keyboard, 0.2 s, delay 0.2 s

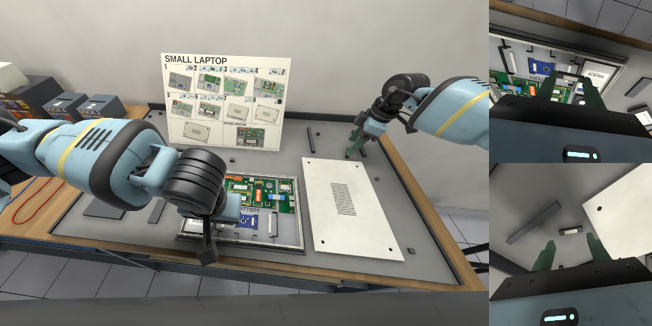R 377 415 435, -13 99 6, -45 0 -90, 60. L -61 402 163, 2 99 15, -99 1 12, 49. Base. Head -1 50. Camera 473, 0 77 64, 100 0 0

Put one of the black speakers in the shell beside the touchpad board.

L> d3 f5 s2 x4
